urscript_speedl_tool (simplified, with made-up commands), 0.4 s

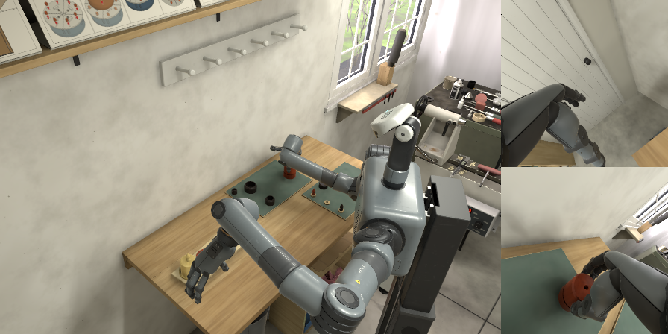R 211 1220 1644, 0 100 0, 26 0 96, 51, tips 17 13 123, 27 81 125, 6 80 124, -14 43 56. L -97 940 747, 0 100 1, 74 -1 67, 96, tips 17 13 122, 29 -106 123, 6 -107 125, -18 -107 121. Camera 2169, 1 60 80, 100 -2 0

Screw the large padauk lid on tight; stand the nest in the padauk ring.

right: speedl(in_tool([-0.006, 0.000, -0.003, 0.01, 0.00, -1.88]), a=5)
right: rq_move(160)
right: set_thumb([0.000, 0.000, 0.000])
right: set_index([0.000, 0.000, 0.000])
right: set_middle([0.000, 0.000, 0.000])
right: set_ring([0.000, 0.000, 0.000])
left: speedl(in_tool([0.002, 0.000, 0.000, 0.00, 0.00, 0.00]), a=5)
left: rq_move(0)
left: set_thumb([0.000, 0.000, 0.000])
left: set_index([0.000, 0.000, 0.000])
left: set_middle([0.000, 0.000, 0.000])
left: set_ring([0.000, 0.000, 0.000])
